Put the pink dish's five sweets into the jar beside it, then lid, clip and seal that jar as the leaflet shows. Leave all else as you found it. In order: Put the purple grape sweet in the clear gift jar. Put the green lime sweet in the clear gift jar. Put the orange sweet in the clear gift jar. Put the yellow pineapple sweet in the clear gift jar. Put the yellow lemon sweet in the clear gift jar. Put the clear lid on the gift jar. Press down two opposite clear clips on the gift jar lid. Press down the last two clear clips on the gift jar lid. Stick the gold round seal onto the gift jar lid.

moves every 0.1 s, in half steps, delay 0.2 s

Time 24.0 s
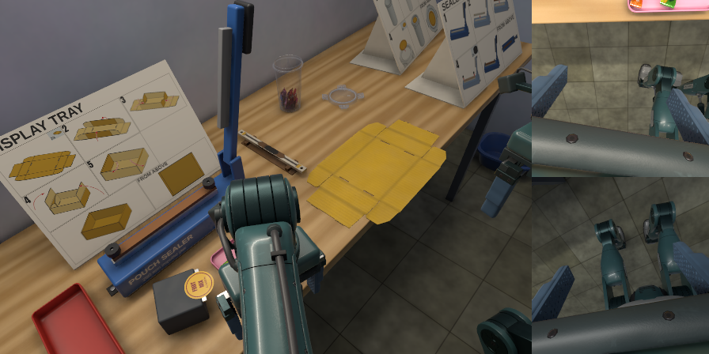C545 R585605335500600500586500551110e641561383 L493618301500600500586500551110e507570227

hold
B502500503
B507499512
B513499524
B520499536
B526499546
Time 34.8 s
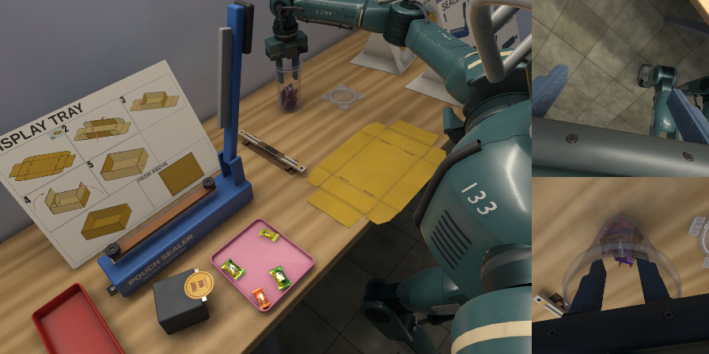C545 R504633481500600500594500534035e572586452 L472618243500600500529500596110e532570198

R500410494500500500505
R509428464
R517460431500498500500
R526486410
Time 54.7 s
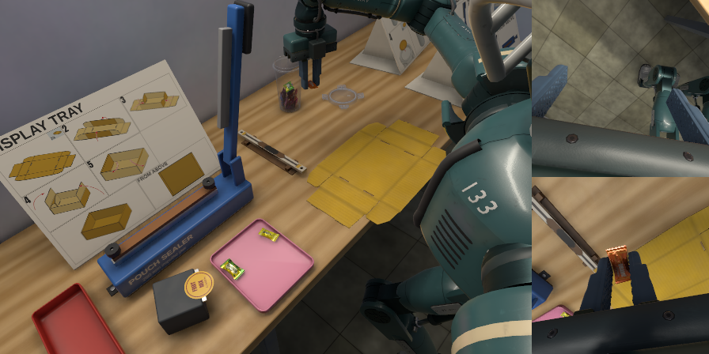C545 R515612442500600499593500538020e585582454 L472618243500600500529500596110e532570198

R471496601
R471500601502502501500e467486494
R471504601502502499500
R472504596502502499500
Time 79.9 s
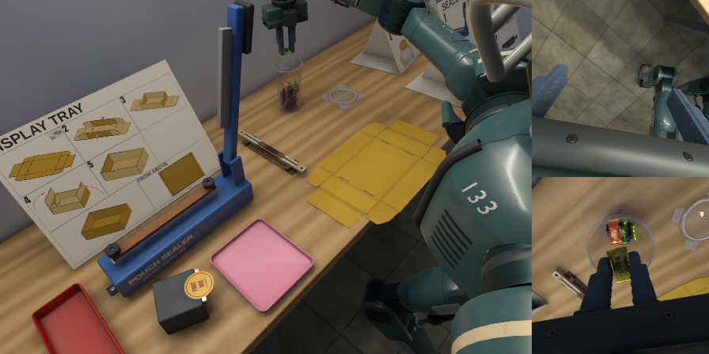C545 R503613481500600500594500534020e569579450 L472618243500600500529500596110e532570198

R500544500
R500550500
R500552500
R500552500
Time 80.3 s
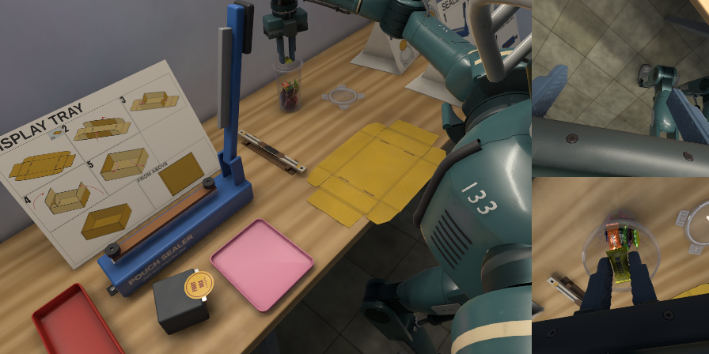C545 R503621481500600500594500534020e571582451 L472618243500600500529500596110e532570198

R500544500
R500534500500500500510
R502518499500500500509
R500506500
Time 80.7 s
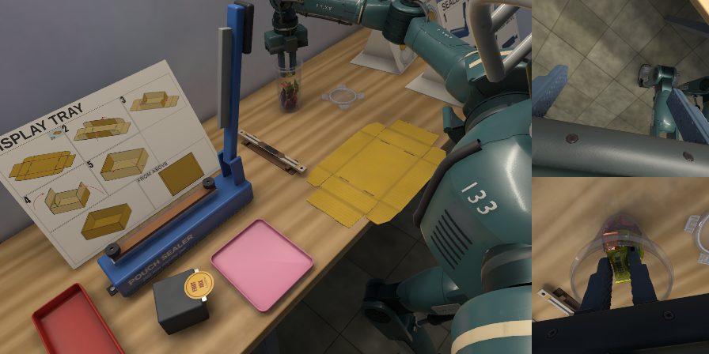C545 R504631481500600500594500534022e572586452 L472618243500600500529500596110e532570198

hold
R500496500
R500474500
R500450500
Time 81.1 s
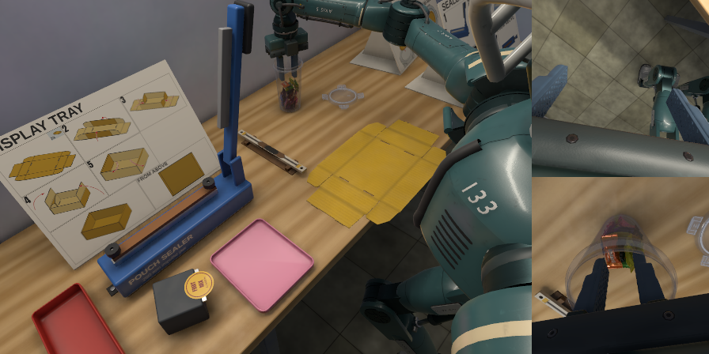C545 R504632481500600500594500534029e572586452 L472618243500600500529500596110e532570198

R499424498
R508414500500498500540
R539436506500494500540
R573470510500488500540
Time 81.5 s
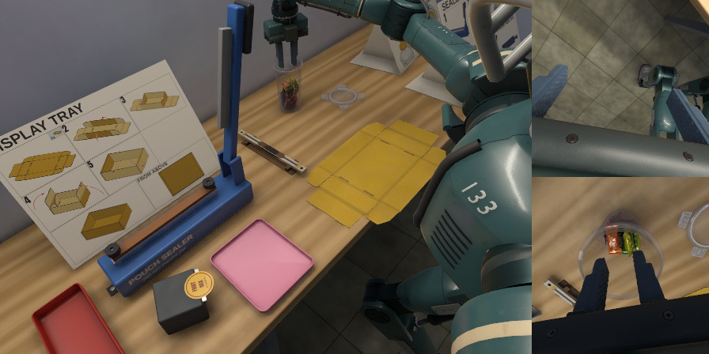C545 R504617481500600500594500535029e571581451 L472618243500600500529500596110e532570198

R595492514500484500540
R601498513500484500540
R601506513499482498540
R594518512499482498540
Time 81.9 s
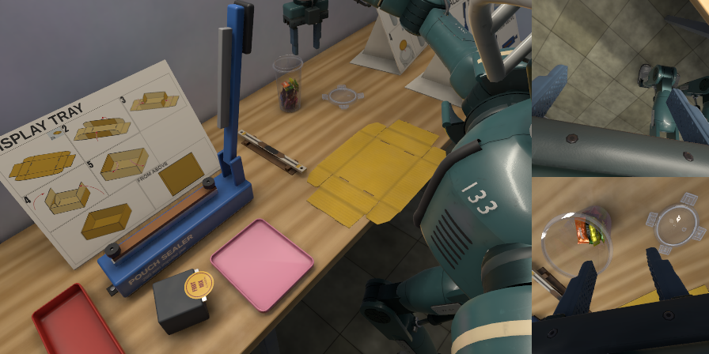C545 R523613484499600500590500544065e588583454 L472618243500600500529500596110e532570198

R580544512498482499536
R565570510498480501500
R545586507500482500500
R530588504500484500500
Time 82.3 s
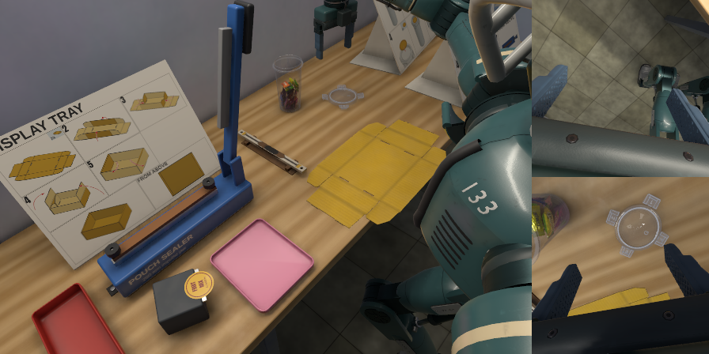C545 R540622487500600500582500557101e605588454 L472618243500600500529500596110e532570198

R521574503500488500500
R515554502500492500500
R508528500500496500500
hold
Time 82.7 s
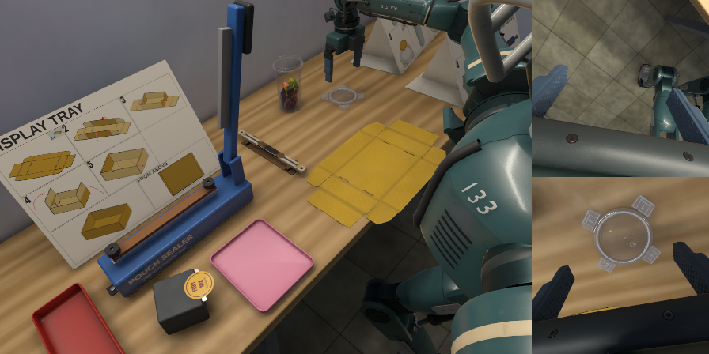C545 R546638488500600500577500564110e612590452 L472618243500600500529500596110e532570198

hold
hold
R498518501
R498538501
R501552502
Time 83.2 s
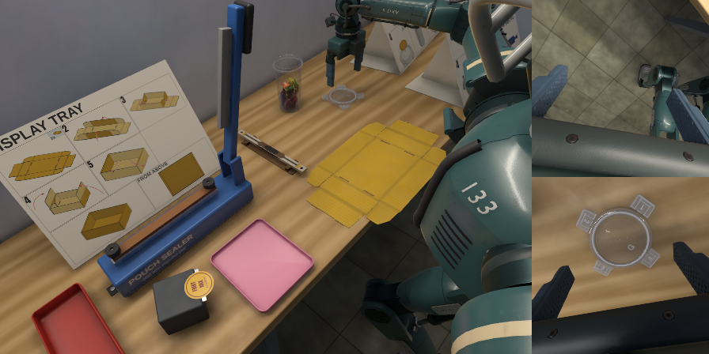C545 R546639488500600500576500565110e612590452 L472618243500600500529500596110e532570198

R501556502
R500548500
R500536500
R500528500
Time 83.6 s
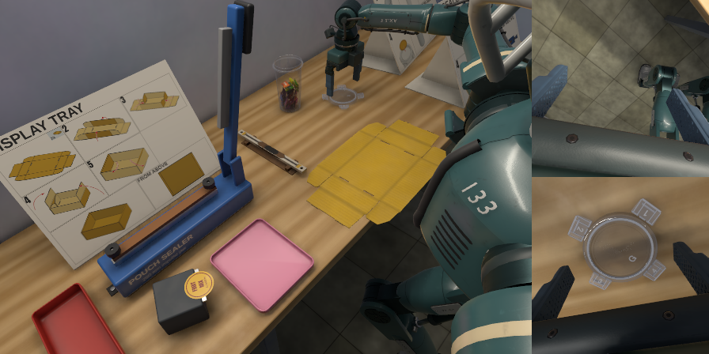C545 R546650488500600500576500565110e612591452 L472618243500600500529500596110e532570198

R500524500
R500514500
hold
hold
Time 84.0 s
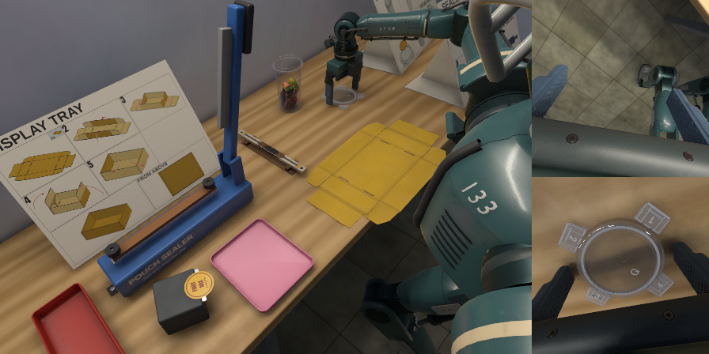C545 R546656488500600500576500565110e611591453 L472618243500600500529500596110e532570198

R500500500502500499468
hold
hold
hold
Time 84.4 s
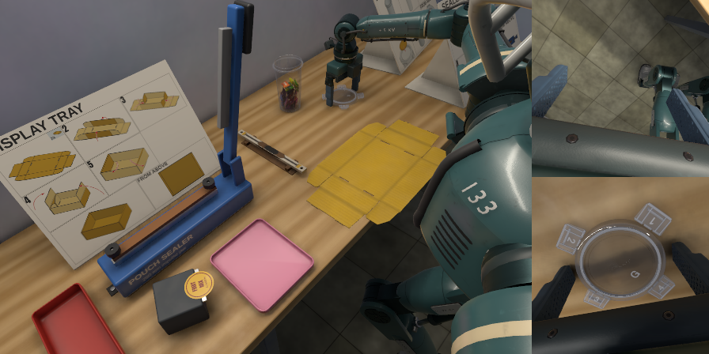C545 R546656488500600500576500565099e611591453 L472618243500600500529500596110e532570198

hold
hold
R500486500
R498462501500502500500
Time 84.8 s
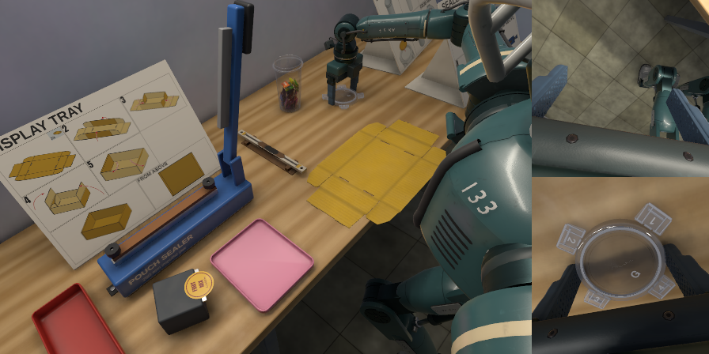C545 R546656488500600500576500565091e611591453 L472618243500600500529500596110e532570198

R493436498498508501500
R485414498498520501500
R479404497499528498500
R474400496499530498500
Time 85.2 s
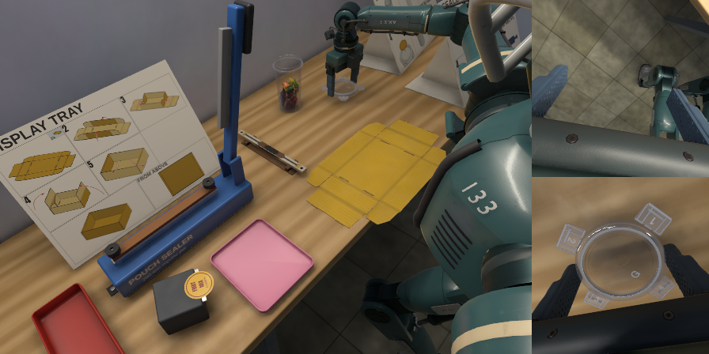C545 R544644488499600500581500559091e611591453 L472618243500600500529500596110e532570198

R474402494500530500500e464484505
R472404495500532500500e460476506 Le502498499
R462412496500534500500
R447422493500534500500
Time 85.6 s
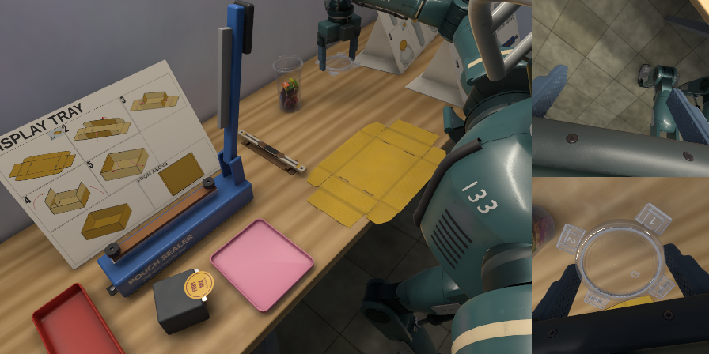C545 R539622487500600500592500538091e603587454 L472618243500600500529500596110e532569198

R429440490500534500500
R414460487500534500500
R405478486500534500500
R403494486502532499500
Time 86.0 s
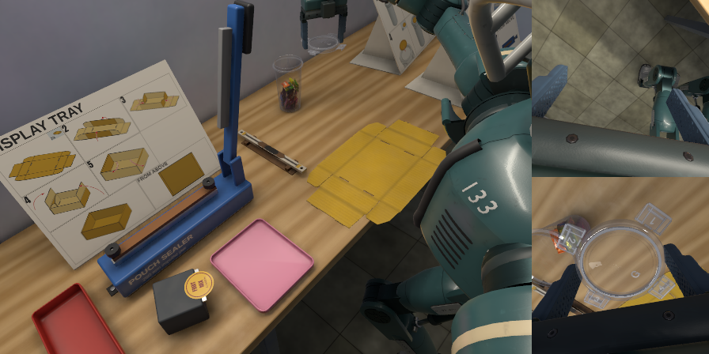C545 R524608484500600499599500513091e587581454 L472618243500600500529500596110e532569198

R414500489502528499500
R431500491500520500500
R457500495501512502500
hold
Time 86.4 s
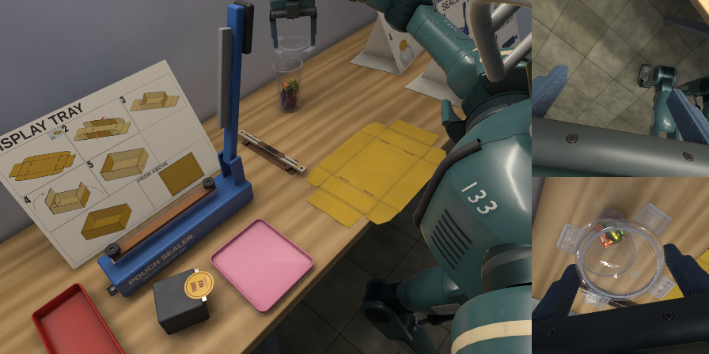C545 R506608482501600499600499492091e569577450 L472618243500600500529500596110e532569198

R498500501
hold
hold
R500522500
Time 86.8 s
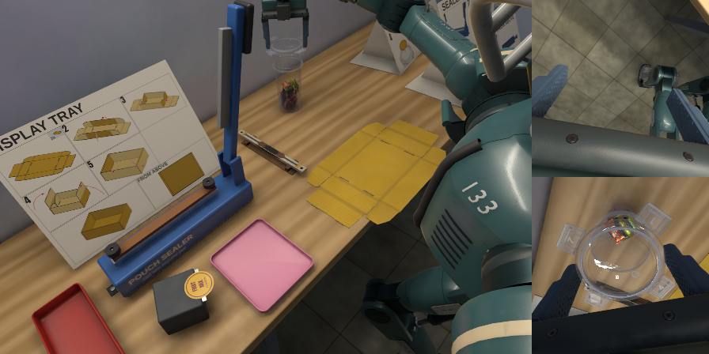C545 R504608481500600500600500490091e567577449 L472618243500600500529500596110e532569198

R502542499
R502542501
R500530500
R500524500
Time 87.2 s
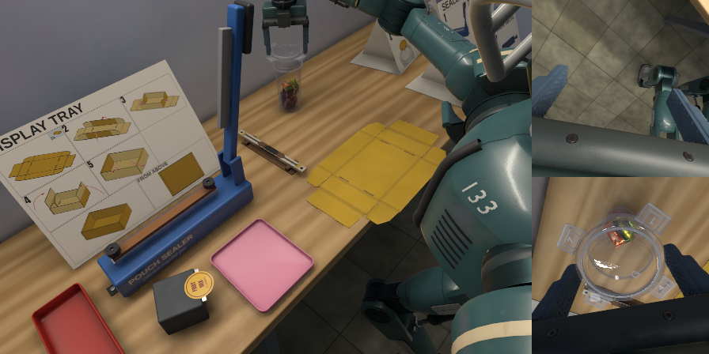C545 R504614481500600500600500490091e569580451 L472618243500600500529500596110e532569198

R500524500
R500522500
R500520500
R500520500
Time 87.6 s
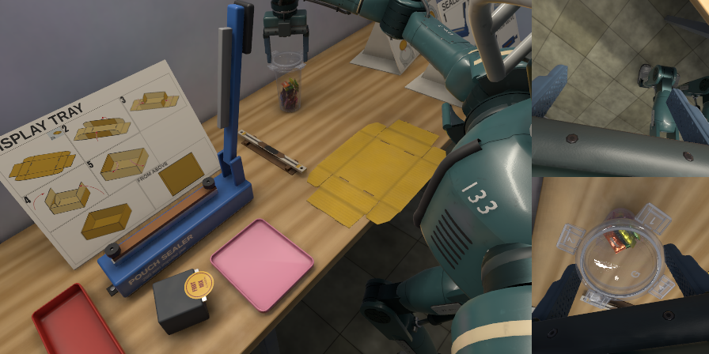C545 R504619481500600500600500490091e570582451 L472618243500600500529500596110e532569198

R500526500
R501526502
R499526502
hold
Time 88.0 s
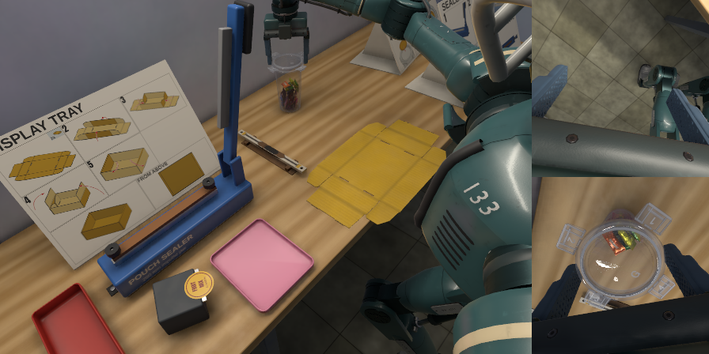C545 R504620481500600501600500490091e571582451 L473618243500600500529500596110e532569198

hold
R499514502
R499504502500500500519
R499502502
R500498500
hold
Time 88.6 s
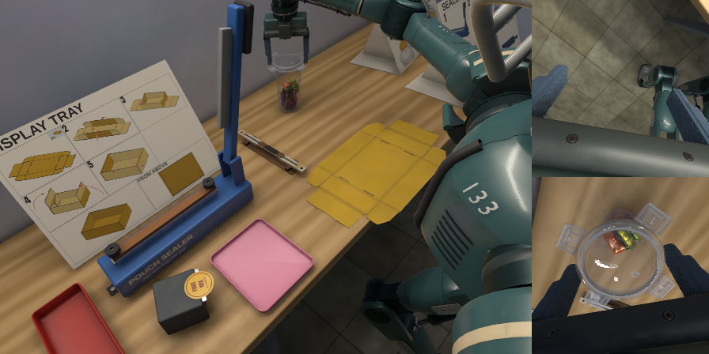C545 R504620481500600500600500491100e570582451 L472618243500600500529500596110e532569198

R500496500
R500486500
R500476500500496500500
R499482498500472500500
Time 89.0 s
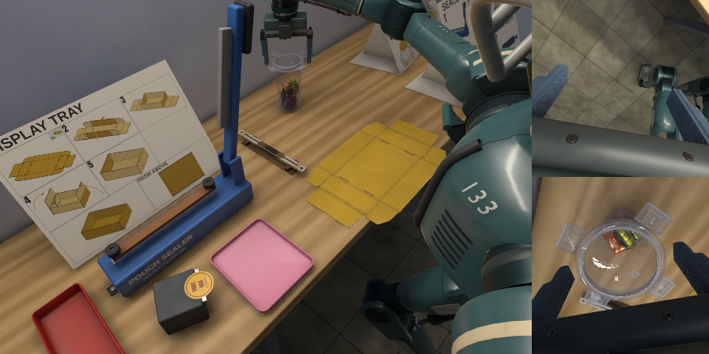C545 R504619481500600500600500490110e571582451 L472618243500600500529500596110e532569198

R500494500500446500500
R500500500500428500500e500492500
R500500500499420498500
R500500500499426498500
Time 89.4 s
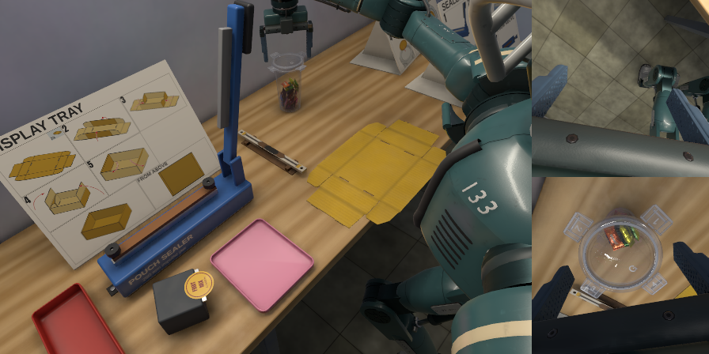C545 R504616481500600500598500518110e570580451 L472618243500600500529500596110e532569198

R500502500500442500500
R500510500500468500500
R500518500500490500500
R500524500
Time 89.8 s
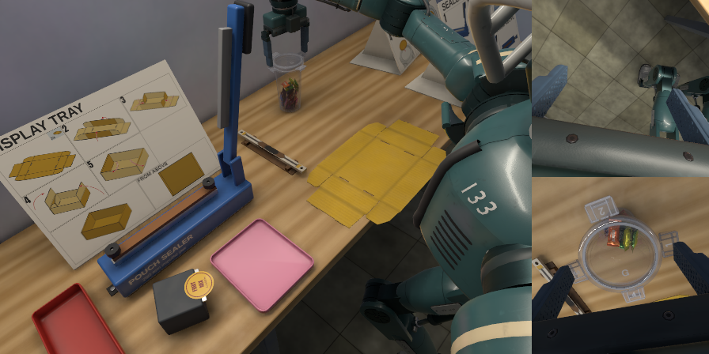C545 R504617481500600500578500562110e570580451 L472618243500600500529500596110e532569198

R501524502500500500500
R501516502
hold
R500504500500500500490
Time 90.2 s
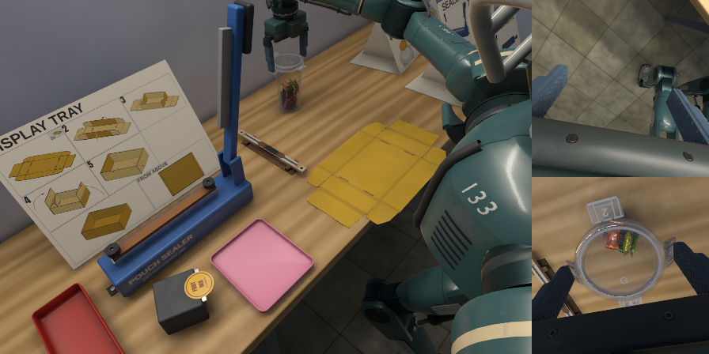C545 R504621481500600500577500564110e571582451 L472618243500600500529500596110e532569198

R500504500500500500490
R500504500500500500490
R500500500500500500487
hold
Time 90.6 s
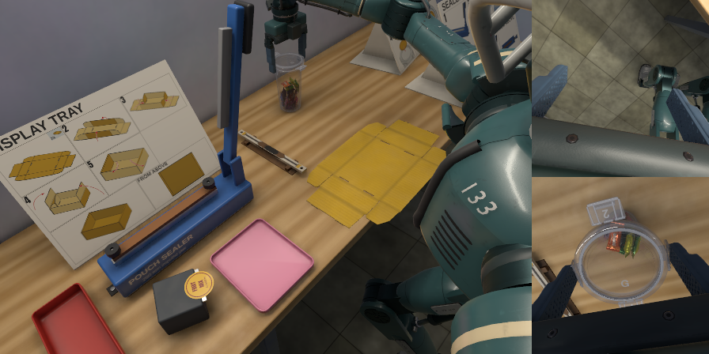C545 R504621481500600500577500564099e571582451 L472618243500600500529500596110e532569198

hold
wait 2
R500500500500500500512
hold
hold
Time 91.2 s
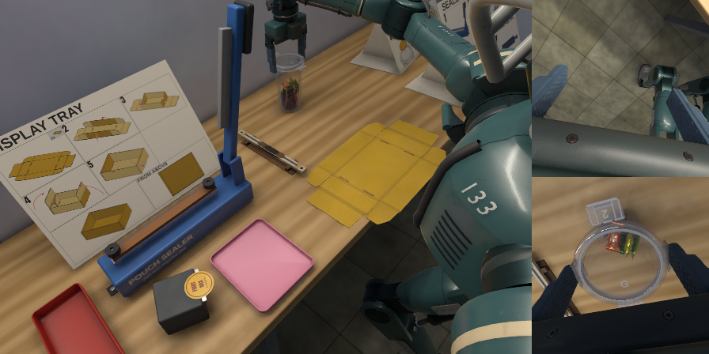C545 R504621481500600500577500564099e571582451 L472618243500600500529500596110e532569198

hold
R500494500
R500484500
R500476500
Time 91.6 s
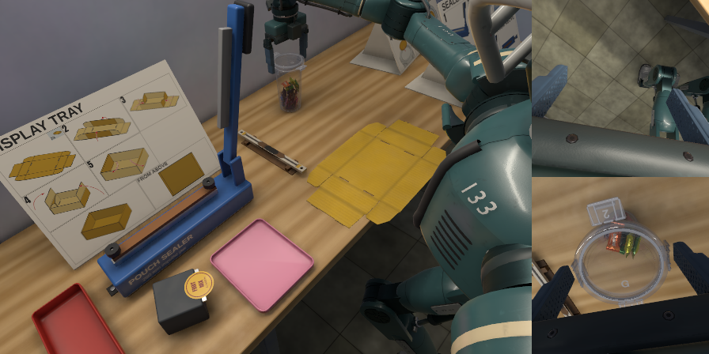C545 R504621481500600500577500564110e571582451 L472618243500600500529500596110e532569198

R500476500
R500484500500518500500
R500494500499546498500
R500498500500570500500
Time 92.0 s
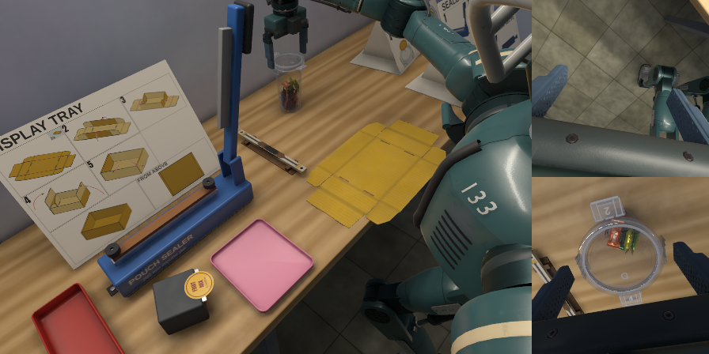C545 R504617481500600500578500563110e570580451 L472618243500600500529500596110e532569198

R500500500500586500500
R500500500500592500500
R500502500500594500500
R500502500500594500500
